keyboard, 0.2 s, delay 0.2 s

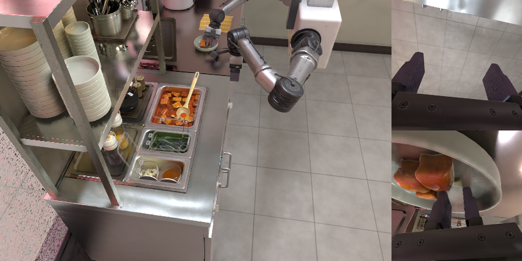R 57 1196 1743, -25 88 -40, 97 22 -13, 22. L 154 940 1161, 0 100 0, 16 0 99, 94. Base. Camera 1234, -2 76 65, 100 3 0

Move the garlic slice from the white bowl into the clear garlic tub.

R> f2
